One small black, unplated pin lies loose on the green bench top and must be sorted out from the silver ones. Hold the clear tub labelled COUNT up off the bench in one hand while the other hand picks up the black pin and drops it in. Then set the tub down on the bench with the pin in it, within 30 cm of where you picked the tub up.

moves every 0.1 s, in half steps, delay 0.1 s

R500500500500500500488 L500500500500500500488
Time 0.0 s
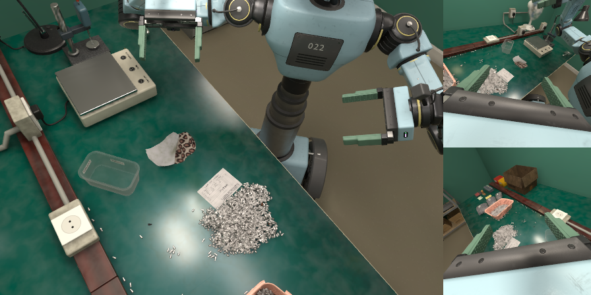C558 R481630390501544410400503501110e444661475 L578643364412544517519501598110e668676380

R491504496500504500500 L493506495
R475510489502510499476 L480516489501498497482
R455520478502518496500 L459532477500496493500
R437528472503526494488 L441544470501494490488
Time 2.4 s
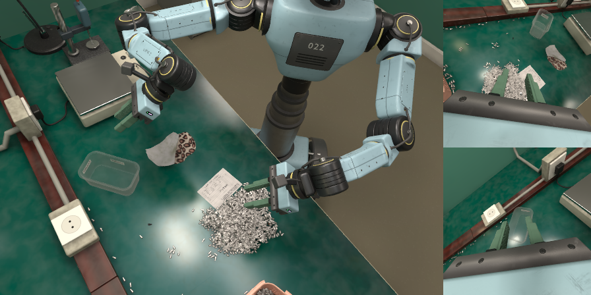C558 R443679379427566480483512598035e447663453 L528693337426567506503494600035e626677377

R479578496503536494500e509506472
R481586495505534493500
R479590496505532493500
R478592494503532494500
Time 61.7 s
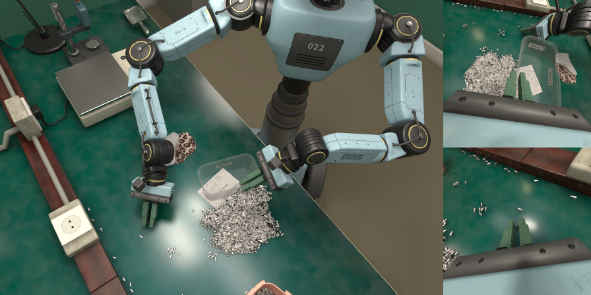C558 R462733332488568428401500517010e454677442 L528706350429567481468494595006e639682377

R504440523
R504446519
R504462514
R502480508
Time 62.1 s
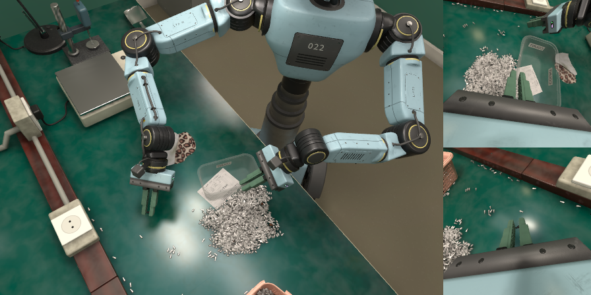C558 R463722336488568428401500517010e451672447 L528706350429567480468494595006e639682377

hold
hold
hold
hold
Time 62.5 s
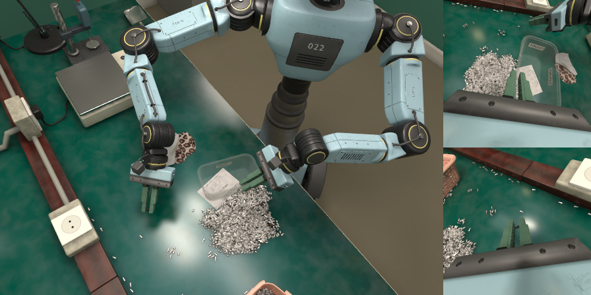C558 R463721336488568428401500517010e450672447 L528706350429567480468494595006e639682377

hold
hold
hold
hold
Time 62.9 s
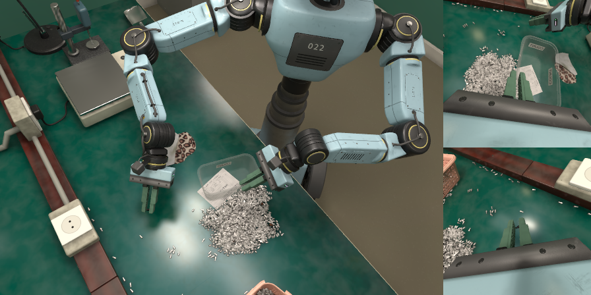C558 R463721336488568428401500517010e450672447 L528706350429567480468494595006e639682377

hold
hold
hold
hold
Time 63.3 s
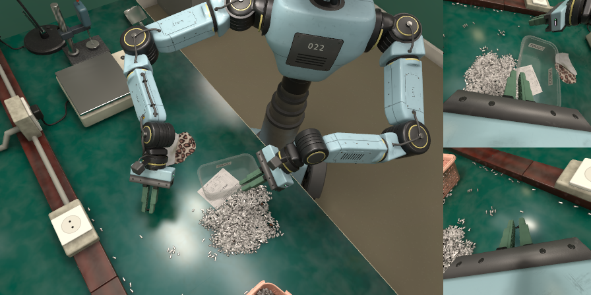C558 R463721336488568428401500517010e450672447 L528706350429567480468494595006e639682377

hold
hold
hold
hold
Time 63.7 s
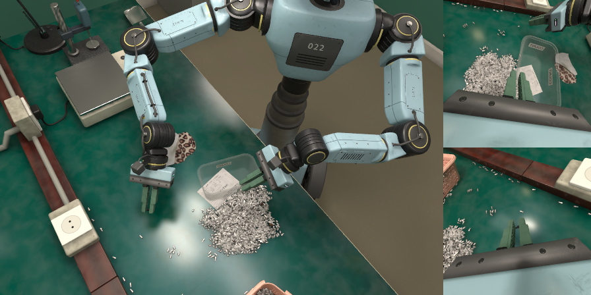C558 R463721336488568428401500517010e450672447 L528706350429567480468494595006e639682377

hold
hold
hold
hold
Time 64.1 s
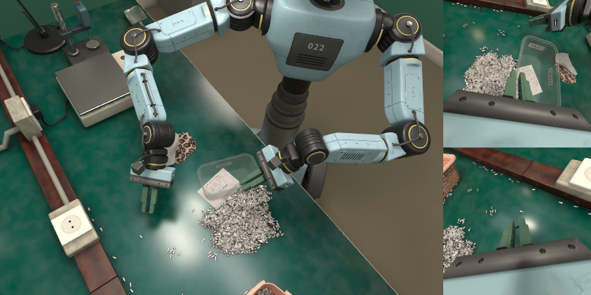C558 R463721336488568428401500517010e450672447 L528706350429567480468494595006e639682377

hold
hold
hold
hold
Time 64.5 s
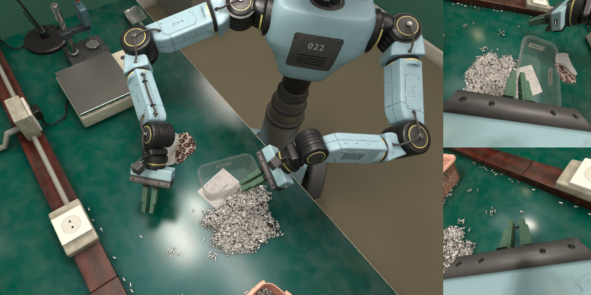C558 R463721336488568428401500517010e450672447 L528706350429567480468494595006e639682377

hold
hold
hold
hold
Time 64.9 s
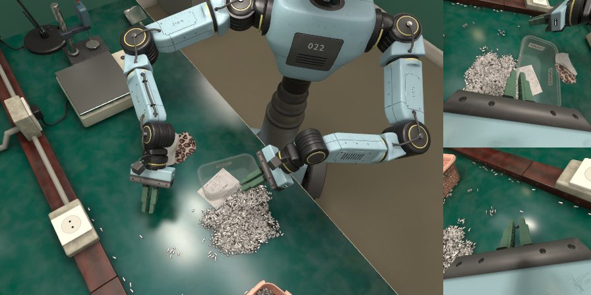C558 R463721336488568428401500517010e450672447 L528706350429567480468494595006e639682377

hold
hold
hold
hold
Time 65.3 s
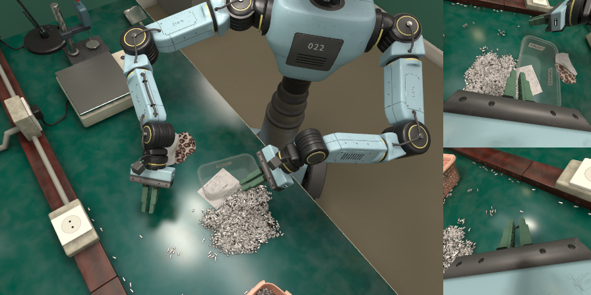C558 R463721336488568428401500517010e450672447 L528706350429567480468494595006e639682377

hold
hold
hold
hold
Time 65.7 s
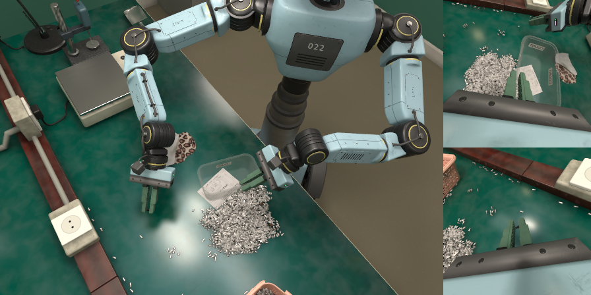C558 R463721336488568428401500517010e450672447 L528706350429567480468494595006e639682377

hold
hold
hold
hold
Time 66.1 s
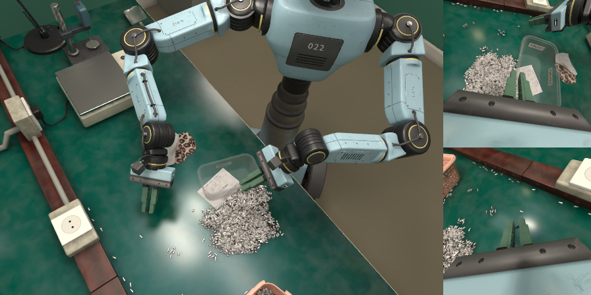C558 R463721336488568428401500517010e450672447 L528706350429567480468494595006e639682377

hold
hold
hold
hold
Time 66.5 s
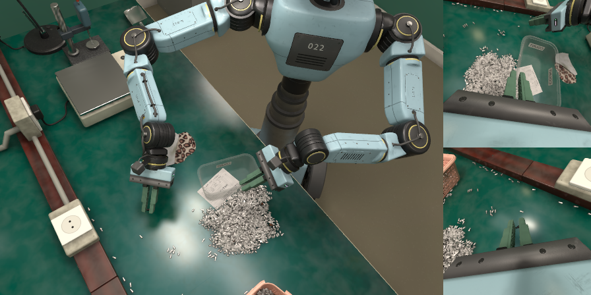C558 R463721336488568428401500517010e450672447 L528706350429567480468494595006e639682377

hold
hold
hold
R509486504500496500500
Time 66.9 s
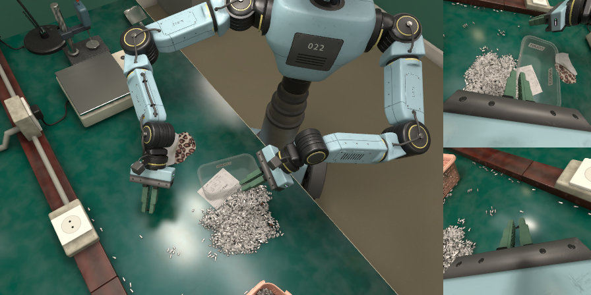C558 R463721336488568428401500517010e450672447 L528706350429567480468494595006e639682377

R522470510501492502500
R538452517503486501500
R552438521504480500500
R560426523504476500500
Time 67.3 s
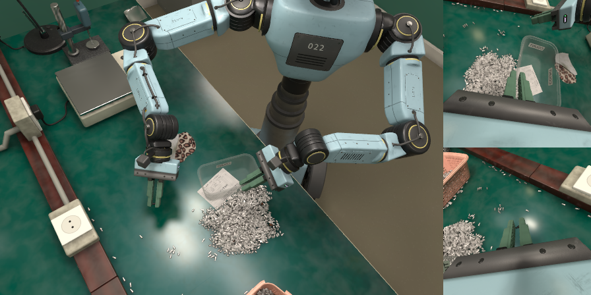C558 R471712340494570428400499507010e449668449 L528706350429567480468494595006e639682377

R563422528503476501500
R568426530503476498500
R574434531503474498500
R581450536504474500500
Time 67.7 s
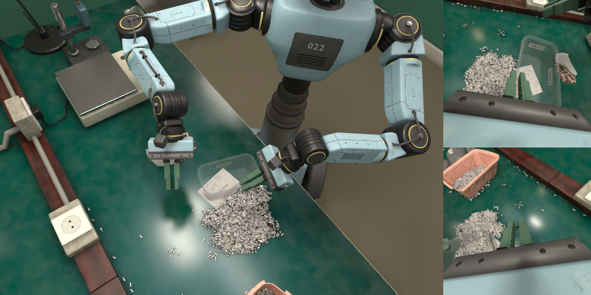C558 R483697345506571430400500491010e448664451 L528706350429567480468494595006e639682377

R590470540504476500500
R595494540503478501500
R591516537503480501500
R569540523503484498500
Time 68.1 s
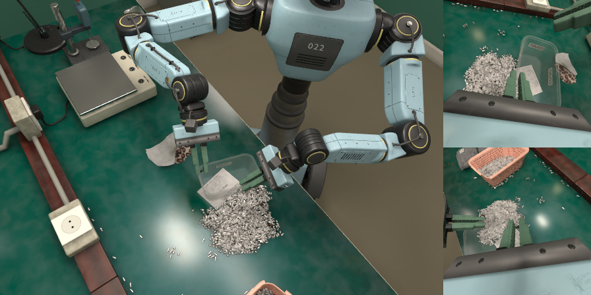C558 R505693355518573434404500473010e448663449 L528706350429567480468494595006e639682377

R545556506502490499500
R523552496
R509538495500500500514
R501520495
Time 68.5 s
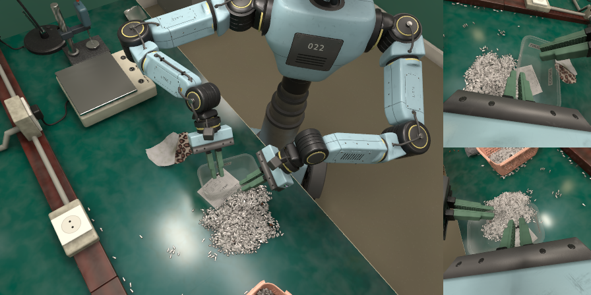C558 R511703355522573436405500468018e450667446 L528706350429567480468494595006e639682377

R499506498500500500500
hold
R498496501
R498482504
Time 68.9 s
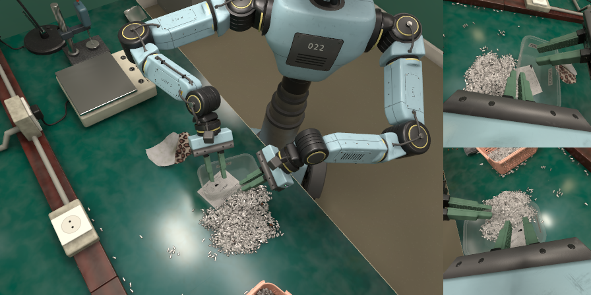C558 R511704355522573436405500468024e450667446 L528706350429567480468494595006e639682377

R493464511 L498500501
R479442519500504500500 L488502507500496500500
R460430523500508500500 L471504514500492500500
R430440520498518501500 L451508524500486500500
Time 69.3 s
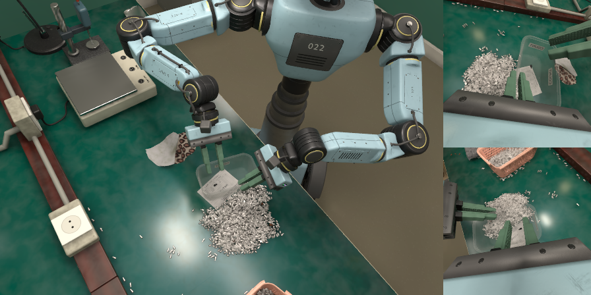C558 R507693358520573435404500471024e448662451 L525706352429567479466494594006e636683378

R406462513498526501500 L435510531500480500500
R391478508497530499500 L423512538500478500500
R387486505497530499500 L419514540498476501500
R387488505497530499500 L419518540499476503500
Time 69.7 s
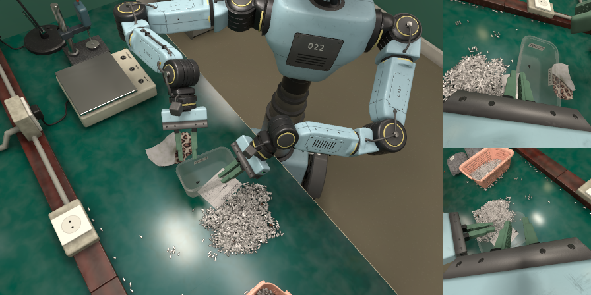C558 R484687360506572431400500492024e445659462 L509709359434567467451494587006e619685382

R389488504498530501500 L425526539501478502500
R390490506498530501500 L444538530500484500500e437504532
R399490505498528501500 L466546517498490501500e464498518
R421490504498522501500 L485542506e486502508
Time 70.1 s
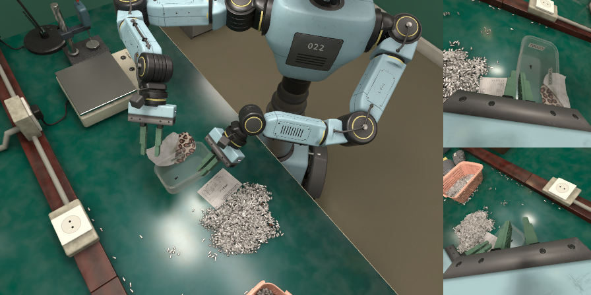C558 R461685361490571430401500513024e444657470 L497717365438567458440494580006e605686388

R447494501498516501500 L497530502
R472498500 L503516501
hold
hold
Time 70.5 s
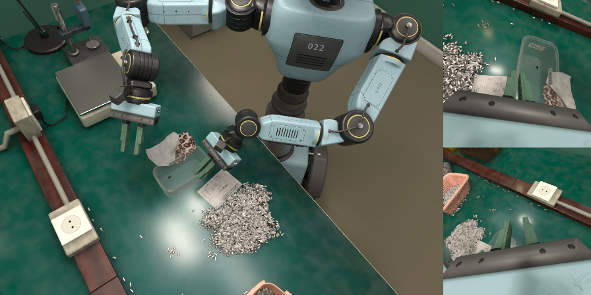C558 R454684362485571431402500520024e444657471 L496721366438566458440494580006e605687389

L500500500
hold
hold
hold
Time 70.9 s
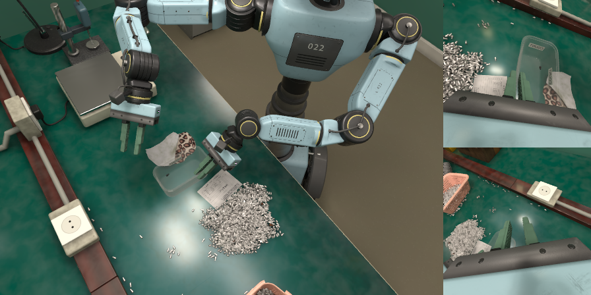C558 R454684362485571431402499520024e444657471 L496721366438567458440494580006e605687389

hold
hold
hold
hold
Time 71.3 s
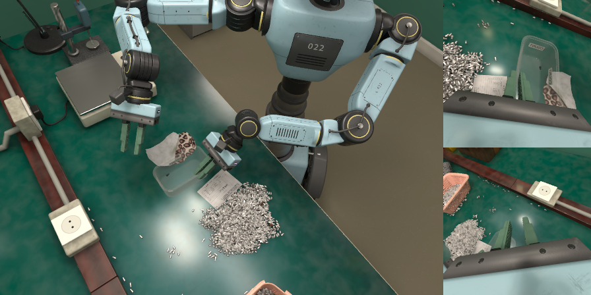C558 R454684362485571431402499520024e444657471 L496721366438567458440494580006e605687389

hold
hold
hold
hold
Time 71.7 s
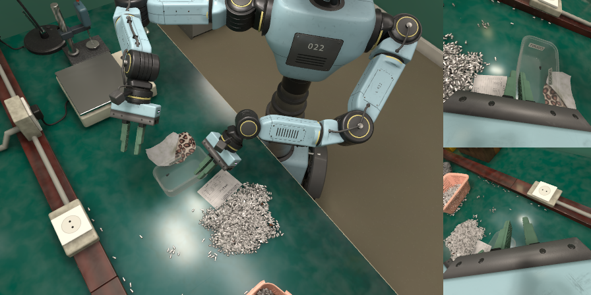C558 R454684362485571431402500520024e444657471 L496721366438567458440494580006e605687389

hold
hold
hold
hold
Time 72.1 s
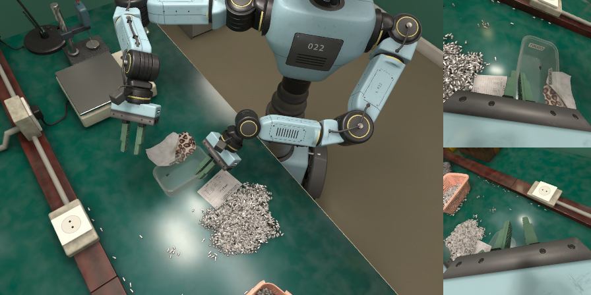C558 R454684361485571431402500520024e444657471 L496721366438567458440494580006e605687389

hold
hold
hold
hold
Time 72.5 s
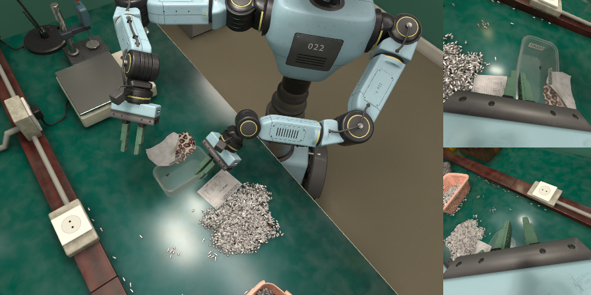C558 R454684362485571431402500520024e444657471 L496721366438567458440494580006e605687389

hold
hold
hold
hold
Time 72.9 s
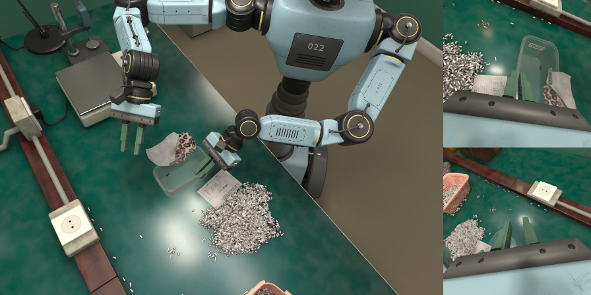C558 R454684362485571431402500520024e444657471 L496721366438567458440494580006e605687389

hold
L500502500
L500506500
L500508500
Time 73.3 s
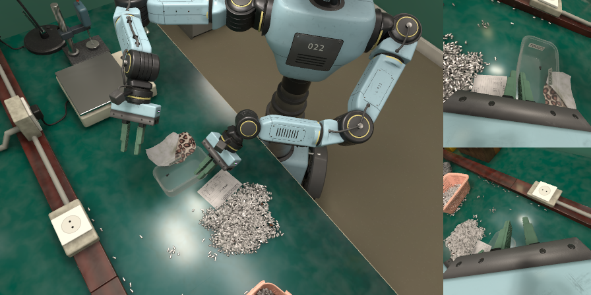C558 R454684362485571431402500520024e444657471 L496721366438567458440494580006e605687389

L500508500
L500508500
L500506500
L500506500
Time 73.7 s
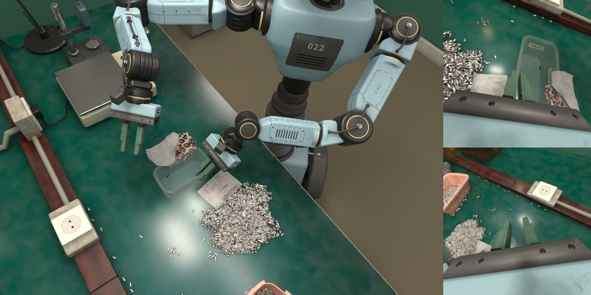C558 R454684362485571431402499520024e444657471 L496723366438567458440494580006e605688389

L500500500
hold
hold
hold
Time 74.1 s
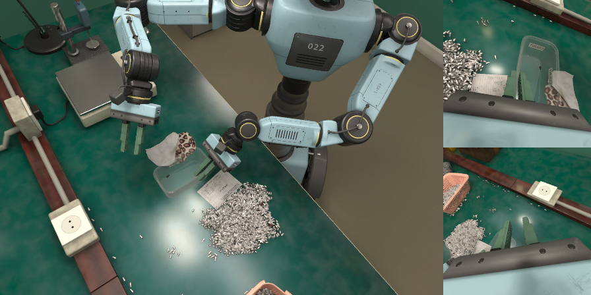C558 R454684362485571431402500520024e444657471 L496723366438567459440494580006e605688389

hold
hold
L500498500500500500522
hold
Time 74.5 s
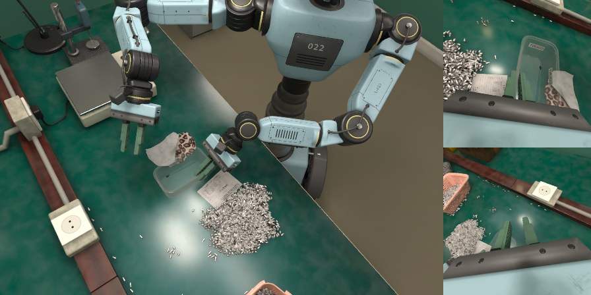C558 R454684362485571431402499520024e444657471 L496723366438567458440494580016e605688389

L500500500
hold
L503494501
L507480505
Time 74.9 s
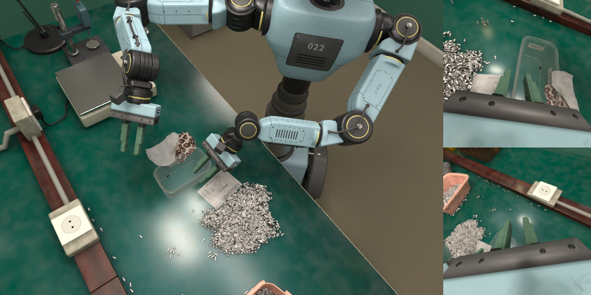C558 R454684362485571431402500520024e444657471 L496722366438567459440494580028e605688389

L518460511
L528442521
L539432528
L549432532
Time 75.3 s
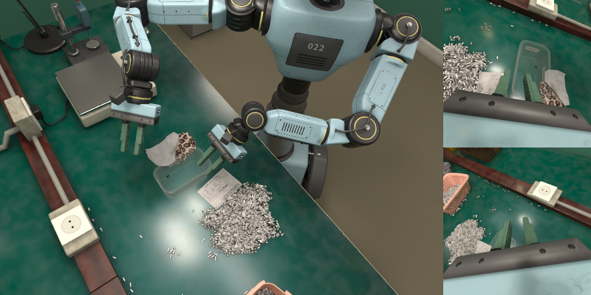C558 R454684362485571431402500520024e444657471 L502711370438566458440494580028e610685385

L549444532
L537460525
L523478516
hold
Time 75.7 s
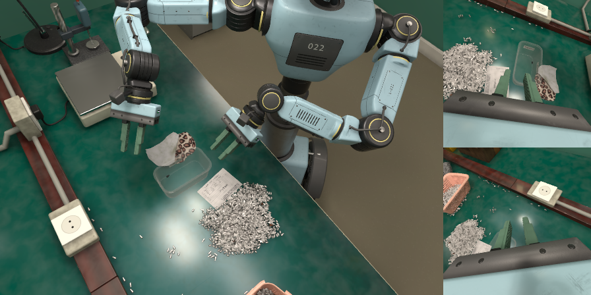C558 R454684362485571431402500520024e444657471 L510702375438566458440494580028e616682382

hold
hold
hold
hold
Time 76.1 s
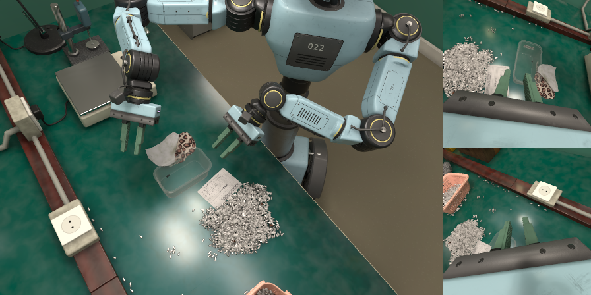C558 R454684362485571431402499520024e444657471 L511702375438567458440494580028e616682382

hold
hold
hold
hold
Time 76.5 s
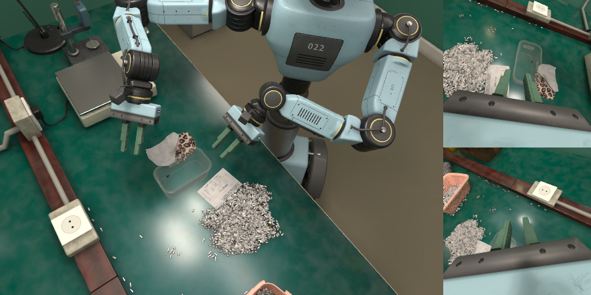C558 R454684362485571431402499520024e444657471 L511702375438567458440494580028e616682382

hold
hold
hold
hold
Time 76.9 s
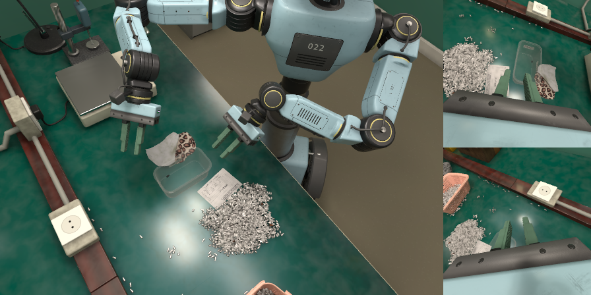C558 R454684362485571431402500520024e444657471 L511702375438567459440494580028e616682382

hold
hold
hold
hold
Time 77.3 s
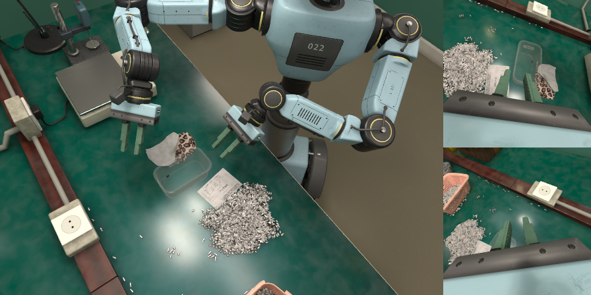C558 R454684362485571431402500520024e444657471 L511702375438567459440494580028e616682382

hold
hold
hold
hold
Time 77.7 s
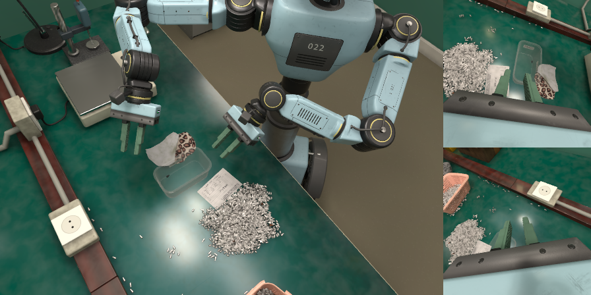C558 R454684362485571431402500520024e444657471 L511702375438567459440494580028e616682382

hold
hold
hold
hold
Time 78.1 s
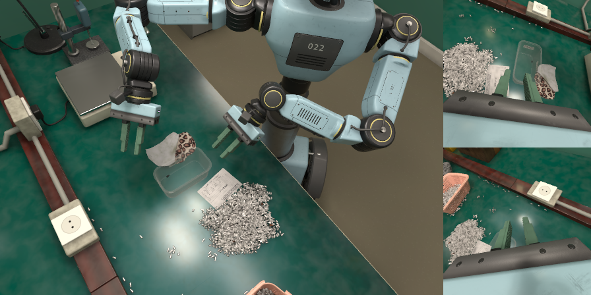C558 R454684362485571431402499520024e444657471 L511702375438567459440494580028e616682382

hold
hold
hold
hold
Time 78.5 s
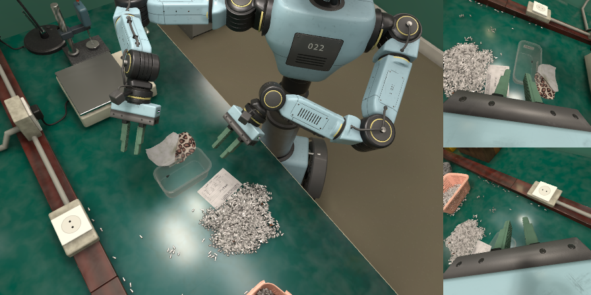C558 R454684362485571431402500520024e444657471 L511702375438567459440494580028e616682382

hold
hold
hold
hold
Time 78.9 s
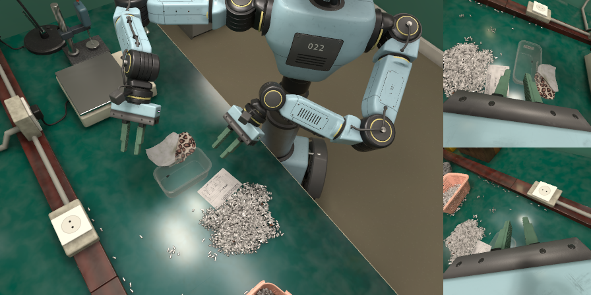C558 R454684362485571431402499520024e444657471 L511702375438567459440494580028e616682382

hold
hold
hold
hold
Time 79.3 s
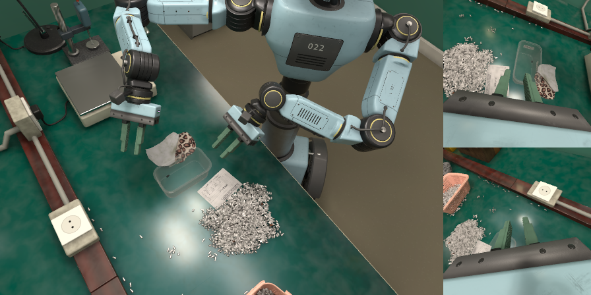C558 R454684362485571431402499520024e444657471 L511702375438567459440494580028e616682382

hold
hold
hold
hold
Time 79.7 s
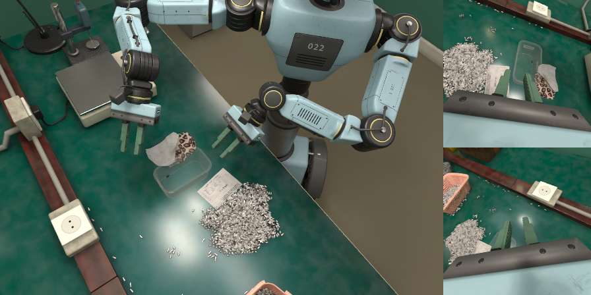C558 R454684362485571431402500520024e444657471 L511702375438567459440494580028e616682382

hold
hold
hold
hold
